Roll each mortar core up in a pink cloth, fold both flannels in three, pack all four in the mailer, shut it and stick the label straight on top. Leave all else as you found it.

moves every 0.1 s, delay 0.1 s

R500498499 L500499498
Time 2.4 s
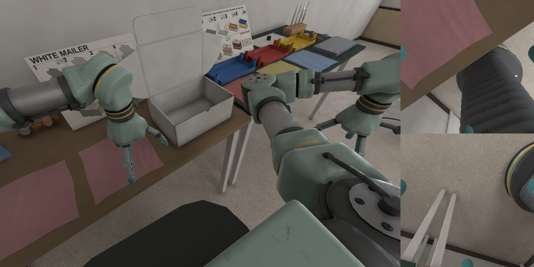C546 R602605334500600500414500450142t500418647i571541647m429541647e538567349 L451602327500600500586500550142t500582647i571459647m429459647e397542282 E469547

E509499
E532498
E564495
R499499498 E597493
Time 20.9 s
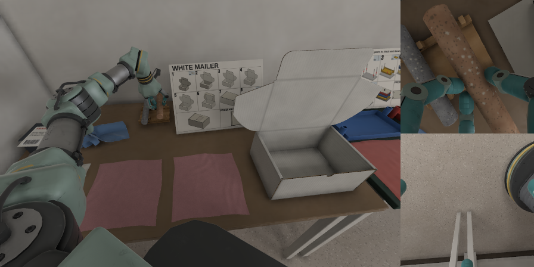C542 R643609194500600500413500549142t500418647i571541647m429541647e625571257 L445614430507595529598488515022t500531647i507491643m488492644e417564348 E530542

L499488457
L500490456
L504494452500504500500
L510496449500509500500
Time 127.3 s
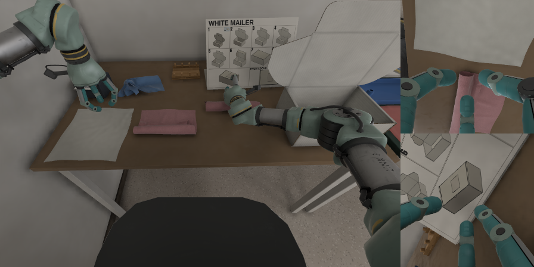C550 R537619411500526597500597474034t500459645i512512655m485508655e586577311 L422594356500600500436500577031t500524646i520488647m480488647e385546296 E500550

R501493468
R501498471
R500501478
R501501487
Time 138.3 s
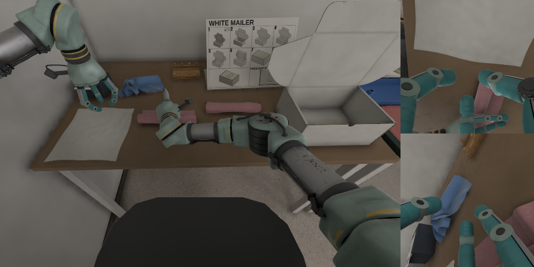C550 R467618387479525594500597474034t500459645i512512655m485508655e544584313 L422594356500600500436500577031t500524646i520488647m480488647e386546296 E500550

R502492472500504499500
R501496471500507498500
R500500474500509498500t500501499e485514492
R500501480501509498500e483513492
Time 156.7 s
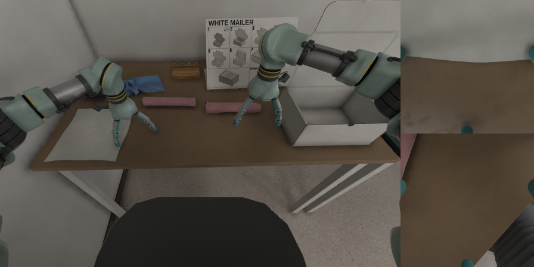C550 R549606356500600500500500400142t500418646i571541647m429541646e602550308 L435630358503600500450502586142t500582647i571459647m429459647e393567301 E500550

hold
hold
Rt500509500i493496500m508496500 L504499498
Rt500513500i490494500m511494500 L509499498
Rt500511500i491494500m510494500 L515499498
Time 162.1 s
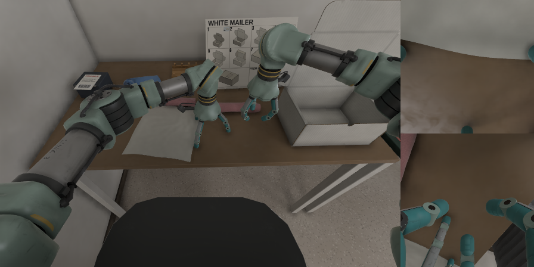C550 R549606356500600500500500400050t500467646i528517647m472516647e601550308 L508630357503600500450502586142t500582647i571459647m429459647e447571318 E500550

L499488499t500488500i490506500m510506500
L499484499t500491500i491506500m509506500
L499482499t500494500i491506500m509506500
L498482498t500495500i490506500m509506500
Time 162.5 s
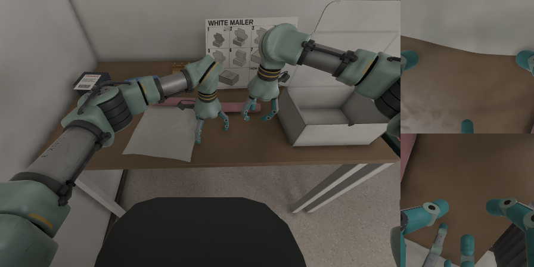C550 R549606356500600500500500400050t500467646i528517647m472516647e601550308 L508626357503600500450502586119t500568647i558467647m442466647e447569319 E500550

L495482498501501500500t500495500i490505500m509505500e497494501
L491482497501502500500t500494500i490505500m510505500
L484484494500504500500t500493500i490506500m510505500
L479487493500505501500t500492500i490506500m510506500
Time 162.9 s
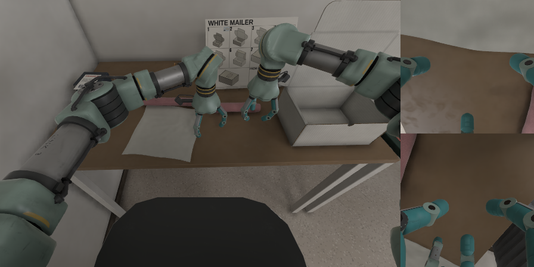C550 R549606356500600500500500400050t500467646i528517647m472516647e601550308 L506620357503600501451501587096t500560647i546473647m453473647e445566319 E500550

L475490492500506501500t500491500i490506500m510506500
L474492491500507501500t500491500i490506500m510506500
L473493491500507501500t500492500i490506500m511506500
L473494490500507501500t500489500i495503500m505503500
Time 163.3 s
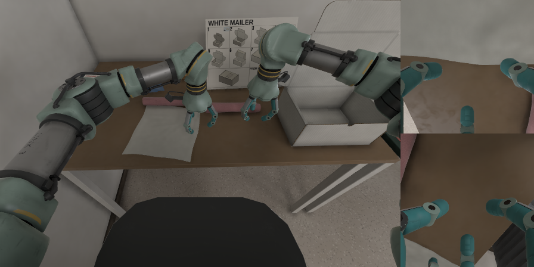C550 R549606356500600500500500400050t500467646i528517647m472516647e601550308 L498617354502600500458500591070t500549647i534480647m465480647e437563319 E500550

L472495491500507501500t500488500i496502500m505503500
L472496491500507501500t500488500
L473496491500507501500t500496499i491505498m509505498
L473496490500506501500t500497500i499500500m501500500
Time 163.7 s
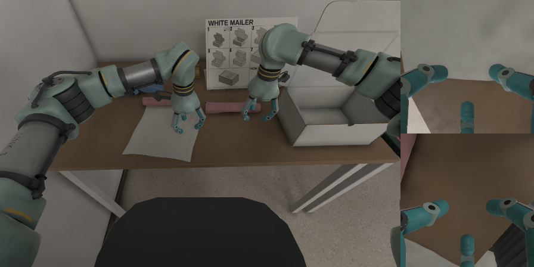C550 R549606356500600500500500400050t500467646i528517647m472516647e601550308 L488616352501600501466500594052t500535647i529483647m471483647e427562318 E500550

L474497490499506501500t500498500
L473498490499506501500
L473498490500507500500m498499500
L473498489500507500500i501500500
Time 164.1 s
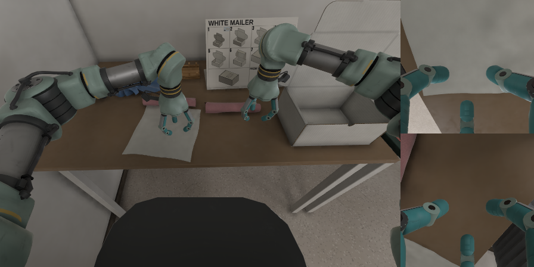C550 R549606356500600500500500400050t500467646i528517647m472516647e601550308 L479615349500600500473500596049t500533647i528484647m472484647e419560315 E500550

L473499489500507500500
L474499489500507500500
L474499489500506500500
L474499488500506500500
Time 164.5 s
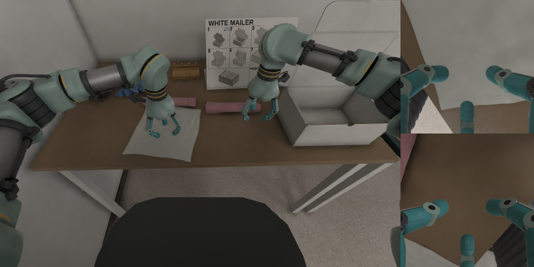C550 R549606356500600500500500400050t500467646i528517647m472516647e601550308 L470615345500600501482499598050t500533647i528484647m472483647e409560312 E500550

L474499488499506500500
L474500488499507500500
L474500488500507500500
L475500488500507500500
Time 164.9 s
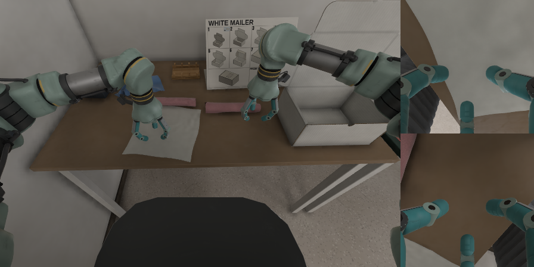C550 R549606356500600500500500400050t500467646i528517647m472516647e601550308 L461615341500600500489500599050t500533647i528484647m471483647e400559307 E500550

L475500487500506500500e480502486
L475501488500506500500e480503485
L479501489500505500500
L484501492500504500500
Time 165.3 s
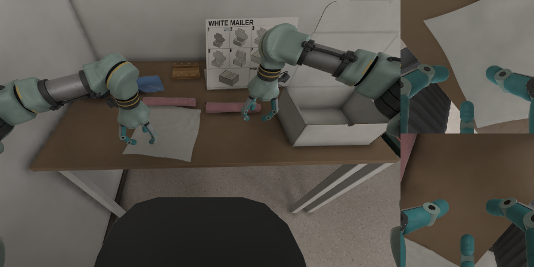C550 R549606356500600500500500400050t500467646i528517647m472516647e601550308 L452616337500600500497500600050t500533647i528484647m471483647e392559302 E500550

L491500495
L496499497
hold
hold
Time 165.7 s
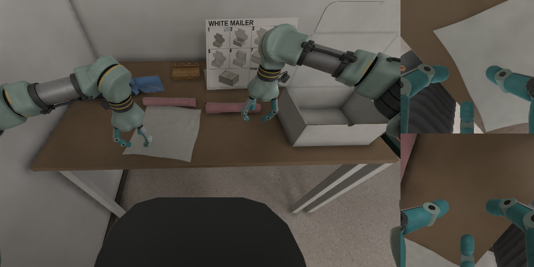C550 R549607356500600500500500400050t500467646i528517647m472516647e602550308 L449617336500600500500500600050t500533647i528484647m471483647e389560299 E500550

hold
hold
L501499499
hold
hold
L501498499
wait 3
R492500496500501500500t500502500i497498499m503498500 L499499499500501500500t500497499i496502499m503502499
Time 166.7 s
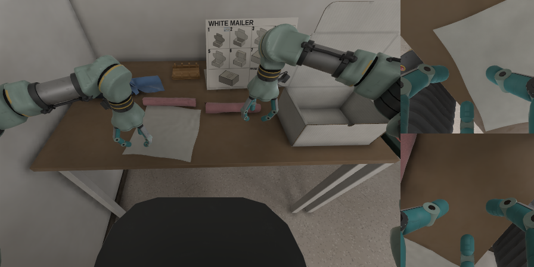C550 R549607356500600500500500400050t500467646i528517647m472516647e601550308 L449617336500600500500500600050t500533647i528484647m471483647e389559299 E500550

R483500492500502499500t500505499i492495498m507496498 L497499500t500494498i492505497m508505497
R469501487500503499500t500501499i497498499m502499499 L495499500500503501500t500498499i497502499m502502499
R459502483500503500500t500500501i501501500m499501500 L493499501500504500500t500501501i502499501m499499501
R453503480500504500500t500499501i503502501m497502501 L492500501500504500500
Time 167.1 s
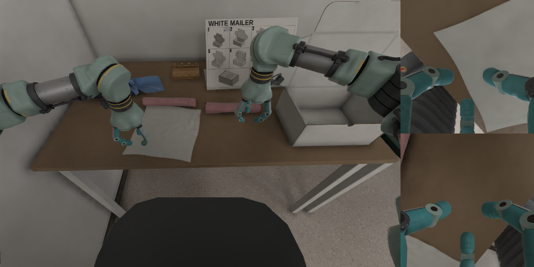C550 R542607353500600500498500400041t500470646i524514646m476514645e599549309 L448617336500600500502500600040t500529645i523487645m476486645e388559299 E500550

R452503480500504500500 L492500501500504500500m498499501
R452504480500504500500 L493501501500504500500
R452506480500504500500 L493501501501504500500
R453507480500504501500 L493501500500504500500
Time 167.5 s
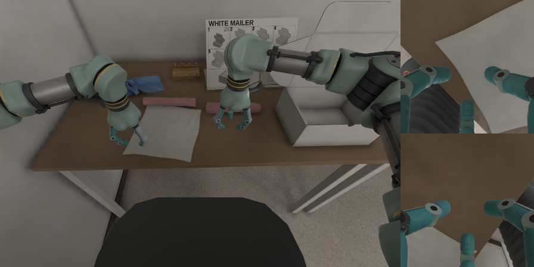C550 R525609347501600500493500400045t500469647i526515647m473516646e589548314 L445617337500600500507500600046t500531647i527485647m473485646e387559298 E500550

R453508480500503501500 L493502500500504500500
R453510480500503501500 L494502500500503500500
R453512481500503500500 L495503501500503500500
R454514481500503500500 L496504500
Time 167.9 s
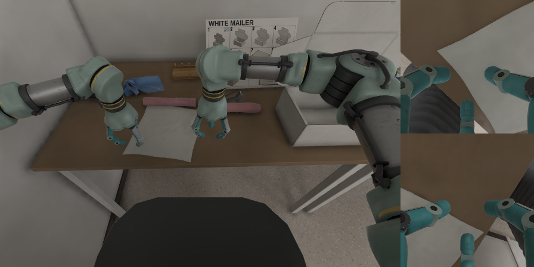C550 R508613340500600500489500401045t500469647i526515647m473516646e577549318 L443618337500600500511500599046t500531647i527485647m473485646e386559296 E500550

R456515482 L497505500500502500500
R463515485 L499506499
R470514488 L500506499
R478515491 L501508499
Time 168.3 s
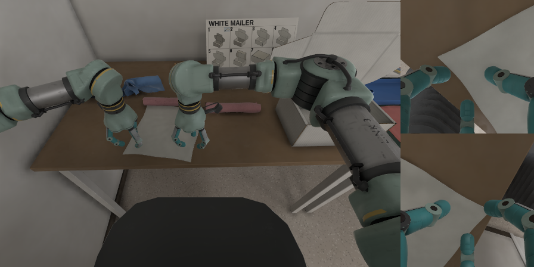C550 R493618335501600500487500401045t500469647i526515647m473516646e563551320 L442621338500600500514500599046t500531647i527485647m473485646e385560296 E500550

R482515492 L501509499
R487514494 L501509499
R491511495 L501507499
R495506497
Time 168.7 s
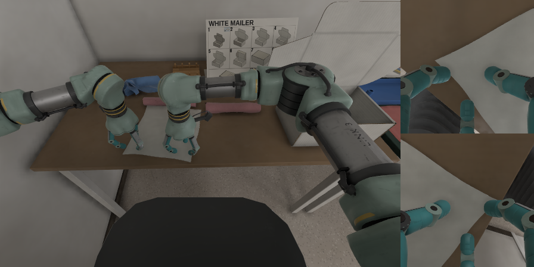C550 R487624332501600500487500401045t500469647i526515647m473516646e556555320 L442624338500600500514500599046t500531647i527485647m473485646e386562295 E500550

L501501499
R500500499
hold
hold
R501500499500502500500 L501500499501499500500
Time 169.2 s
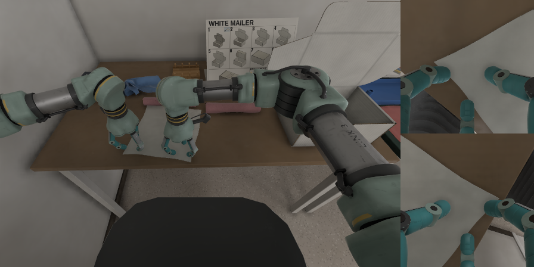C550 R486625332500600500487500401045t500469647i526515647m473516646e554557320 L442625338500600500513500599046t500531647i527485647m473485646e386562295 E500550

R500502498500503500500 L501502500501497500500
R499505498500504500500 L501505500500495500500
R499508498500505500500 L501507500500494501500
R499508498 L501508500500494501500
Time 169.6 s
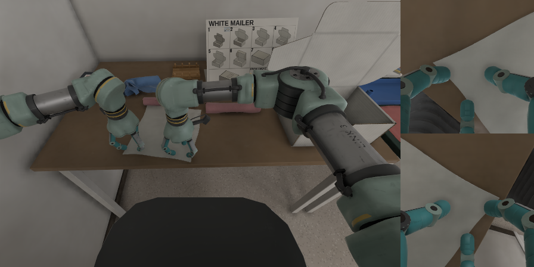C550 R485626332500600500484500401045t500469647i526515647m473516646e554557320 L442626338500600500511500599046t500531647i527485647m473485646e386563295 E500550

R500508498500503500500 L501507500
R500506499 L501506499500498500500
R501504499 L501504499
R501503499 L501503499
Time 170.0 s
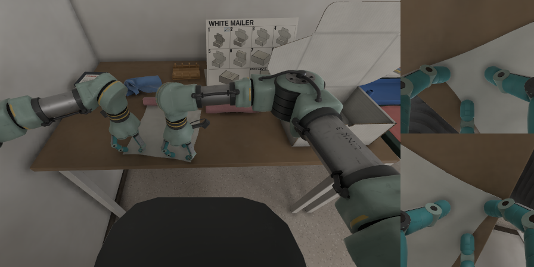C550 R485630332501600500480500402045t500469647i526515647m473516646e553560320 L442629338500600500505500600046t500531647i527485647m473485646e386565295 E500550

hold
L501500499
hold
R501501499
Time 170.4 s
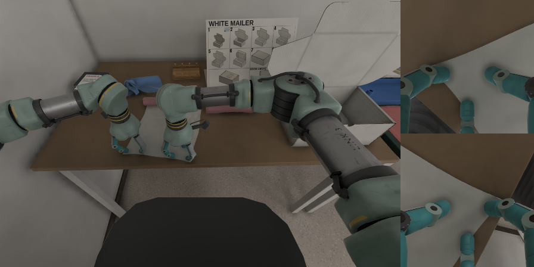C550 R485630332500600500480500402045t500469647i526515646m473515646e553560320 L442630338500600500505500600046t500531647i527485647m474485646e386566296 E500550

hold
Ri501501501m499500501
Rt500504500i497498501m503498501 Lt500496500i496502500m503502500
R501501500t500505500i496498500 L502500500t500495500m504502500
R501501501t500505500i495498500m504498500 L502500501t500495500i496502500
R501502503t500505500i495497500m505497500 L503500502t500495500i496502500m504502500
R500502503t500505500i495497500m505497500 L502500503t500495500i496502500m504502500
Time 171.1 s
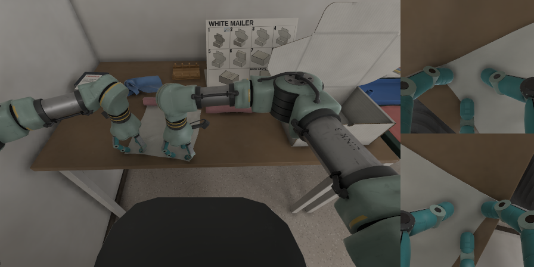C550 R484630332500600500480500402037t500475647i523513647m475514647e553560320 L442630339500600500505500600038t500526647i523487646m476486646e387566296 E500550

R500502503t500505500i496497500m505497500 L502500503t500495500i496502500m504503500
R501502503t500505500i496497500m505497500 L502500503t500495500i496502500m504503500
R501501503t500505500i496498500m505497500 L502500503t500495500i496502500m505503500
R501502503t500505500i496498500m505497500 L502500503t500495500i496503500
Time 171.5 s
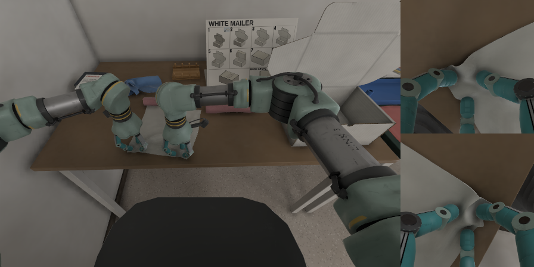C550 R484630334500600500480500402026t500481647i517510647m479512647e552561320 L443630340500600500505500600028t500520647i518489646m478488647e388566297 E500550

R501502503t500505500i496498500m500500499 L502501503t500495500i496503500m505503500
R501502503t500505500i496498500 L502501503t500495500i496503500m501500500
R501501503t500505500i496498500 L502501503t500495500i496502500
R500501503t500505500i496498500 L502501503t500494500i496502500
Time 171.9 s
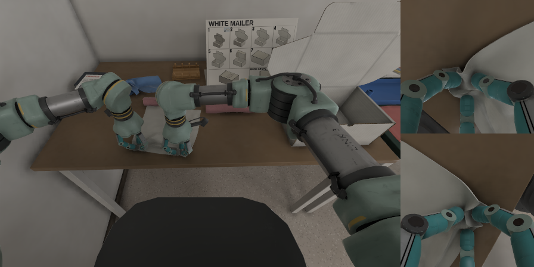C550 R484630335500600500480500402018t500488647i512507646m479512646e552561320 L444630341500600500505500600019t500513647i514492647m480488647e388566298 E500550

R499501502t500505500i496498500 L503500502t500494500i496502500
R499501502t500505500i496497500m499500500 L503500501t500494500i496503500
Rt500505500 Lt500494500i496503500
Rt500505500i500499500 L501501500t500494500i495503500
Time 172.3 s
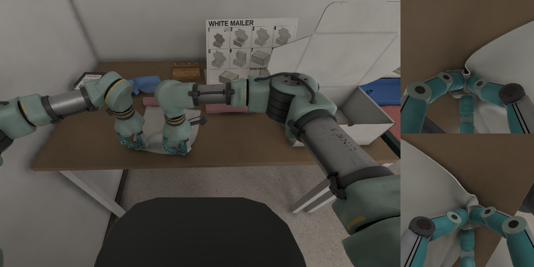C550 R483630336501600500479500402012t500493647i509506647m479512646e551561320 L444630342500600500505500600012t500507647i510494647m481488647e389566298 E500550

Rt500502499i498498499m501500500 Lt500495499i499502499m501501500
Rt500510494i488491493m511494496 Lt500489494i488508493m512508495
Rt500517489i479485485m521488489 Lt500481488i478514484m522513488
Rt500522485i473482479m525486485 Lt500477484i472519478m526515483
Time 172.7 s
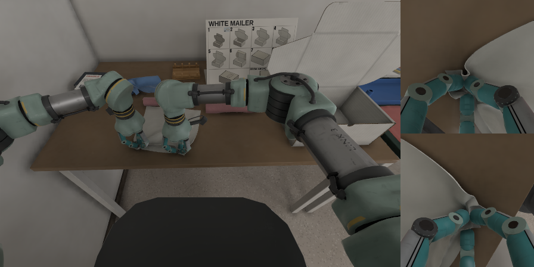C550 R483630336501600500480500402007t500495647i508507647m484509644e551561320 L444630343500600500505500600006t500504648i509492647m486492645e390566299 E500550

Rm517490489 Lm520511486
hold
Rt500521486
hold
L500500498m519511487
R502499499 L500499498
R502498499 L500497498
R502495498 L500495498500499500500
R502493498501499500500 L501492498
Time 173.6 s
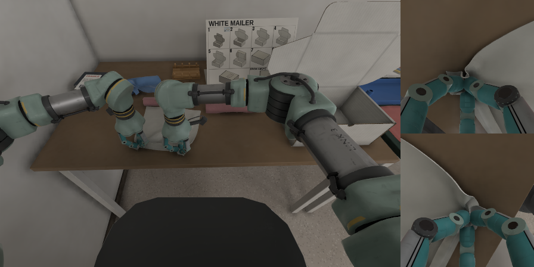C550 R483630336500600500480500402002t500495646i507508646m490506642e551561320 L445630342500600500505500600002t500504647i508492647m489494643e390566298 E500550

R502491497501498500500 L501491496500498500500
R503492496500497500500 L502492494500498500500
R504494494500497500500 L503494492500497500500
R504496494500497500500 L503496490500497500500
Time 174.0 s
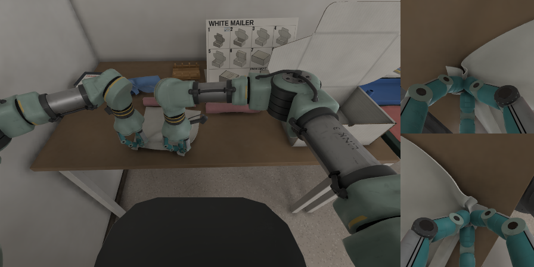C550 R483628335501600500481501402002t500495646i507508646m490506642e551559320 L445628341500600500503500600002t500503647i508492647m489494643e389565298 E500550

R504497493500497500500 L503498489500497500500
R504498493500497500500 L503498488500497501500
R505498493500497500500 L503498488
R505499493500497500500 L504498488500498500500
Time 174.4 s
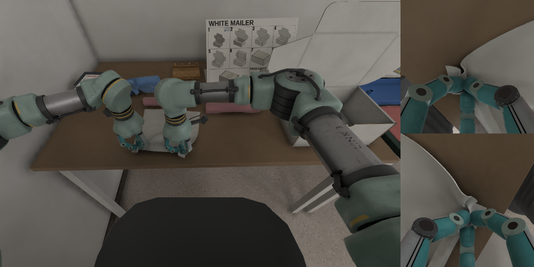C550 R484627333500600500485500401001t500495646i507508646m490506642e553558320 L446627338500600500499500600002t500503647i507492647m489494643e388565297 E500550

R505499494500497500500 L504499488500498500500
R504499494 L503499488500498500500
R504498493500498500500 L503499488500498500500
R504498493500498500500 L503498488500498500500
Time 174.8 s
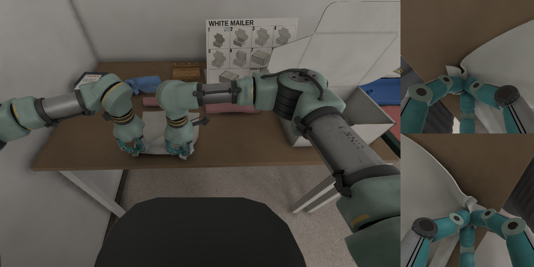C550 R486627331500600500489500401001t500495646i507508646m490506642e554559320 L447627334500600500497500600002t500503647i507492647m489494643e387566296 E500550

R504498493500497500500 L503498488500498500500
R504499494500497500500 L503498489500498500500
R504499495 L503499491500498500500
R503499496 L502499493
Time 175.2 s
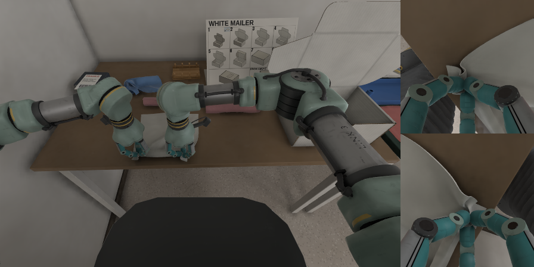C550 R487627329500600500492500400001t500495646i507508646m490506642e556558320 L448627330500600500494500600002t500503647i507492647m489494643e386566295 E500550

R503499497500499500500
hold
hold
hold
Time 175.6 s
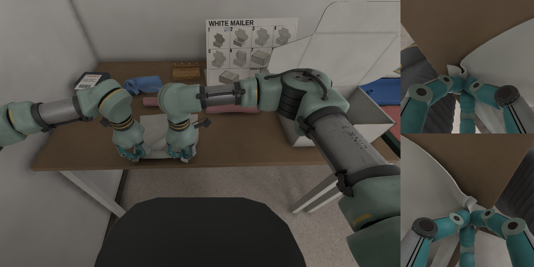C550 R487627328500600500493500400002t500495646i507508646m490506642e556558320 L448627329500600500493500600002t500503647i507492647m489494643e386566295 E500550

hold
hold
hold
hold
hold
hold
hold
hold
hold
hold
hold
hold
hold
hold
hold
R501498499
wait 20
R501497500 L501497499
R501495501 L501494499
R501491503499500500500 L501491500499500501500
R501489504 L500489501498500501500
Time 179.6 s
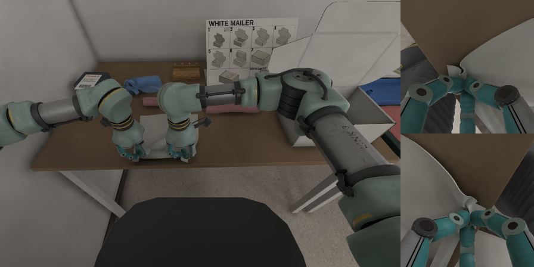C550 R487627329500600500493500400001t500495646i507508646m490506642e556558320 L448627328500600500493500600002t500503647i507492647m489494643e386566295 E500550

R501488505498500500500 L500489503498500500500
R501489506498500501500 L500489504498500500500
R501490508497500501500 L500490505497500500500
R501491509497500500500 L500490506497500500500
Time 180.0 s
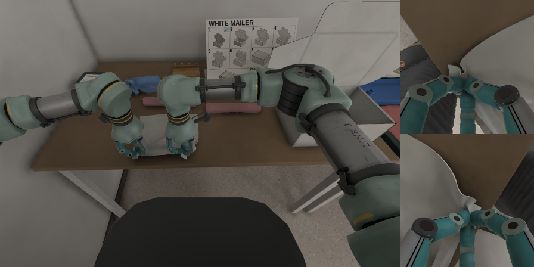C550 R487623331500600498493498400002t500495646i507508646m490506642e556556320 L448623329500600498493502600002t500503647i507492647m489494643e387564296 E500550

R501491510497500500500 L501491508497500500500
R501492510497500500500 L500492509497500500500
R501493510497500500500 L500493510497500500500
R501495510497500500500 L500494510496500500500
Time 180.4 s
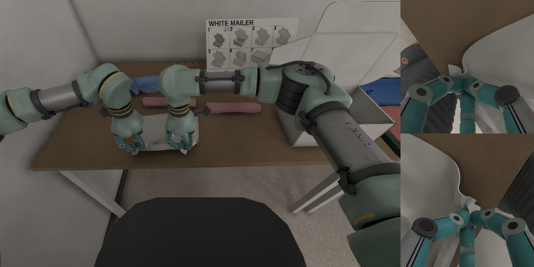C550 R487621334500600494493494400002t500495646i507508646m490506642e555555320 L448621332500600494493506600002t500503647i507492647m489494643e389562298 E500550

R501496510496500500500 L500496511496500501500
R501497511496500500500 L500498512496500501500
R501499511496500500500 L500500512496500501500
R501501512496500500500 L500501511496500500500
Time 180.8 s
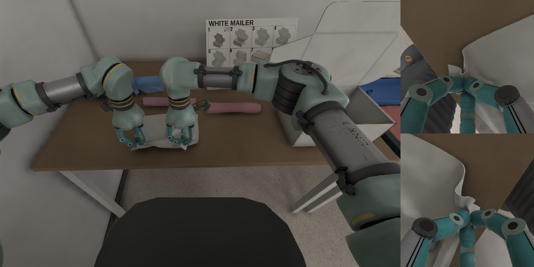C550 R487619338500599490493490401002t500495646i507508646m490506642e553555320 L448619336500599489493511599002t500503647i507492647m489494643e391560301 E500550

R501503511496500500500 L500502511496500500500
R501503511496500500500 L500503511496500500500
R501504511496500500500 L500504511496500500500
R501504511496500500500 L500504510496501500500
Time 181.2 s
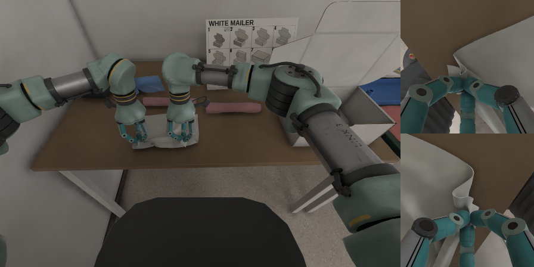C550 R487620342500599484493485401002t500495646i506508646m490506642e550556320 L448620341500599484492516598002t500503647i507492647m489494643e395560303 E500550

R501505510496500500500 L500505510496501500500
R501506509496500500500 L500505509496500500500
R501507508496500500500 L500507508496500501500
R501507507496500500500 L500507507496500501500
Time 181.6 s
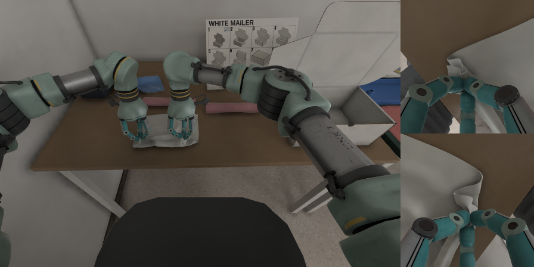C550 R486623346500598479493479402002t500495646i506508646m490506642e545559319 L448622344501598479493521597002t500503647i507492647m489494643e399560306 E500550

R501506506497500500500 L500507506
R501505504498500500500 L500505504498500500500
L500503502
hold
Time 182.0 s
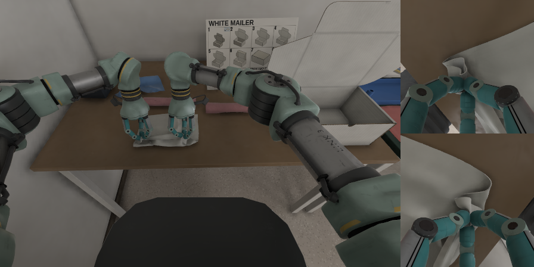C550 R486625348500597475494475403001t500495646i506508646m490506642e541561318 L447625347500597475493525597002t500503647i507492647m489494643e402561308 E500550

R502499499
hold
hold
R502499498502501500500t500520487i476482480m514492491 L501499498502500500500t500479486i475518480
R502499498504501500500t500510492i486487488m508496496 L501499498504500500500t500490492i485513488m512506493
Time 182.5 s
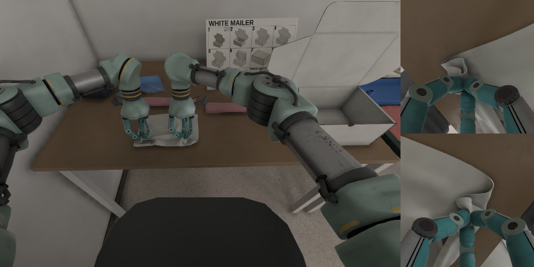C550 R486626349500597475494475403001t500495646i506508646m490506642e540561318 L447626347500597475493525596002t500503647i507492647m489494643e403561308 E500550

R502500498505500500500t500492498i503498497m496502502 L500500498505500500500t500509498i502502497m499498500
R502500498506500500500t500484500i515504500m489507505 L500500498506500500500t500520500i514496500m490493503
R501501499506500500500t500480501i516507501m487508505 L500500499506500500500t500519500i515493501m489491504
R500500499506500500500m491506503 L501500499506500500500t500514501i513493502
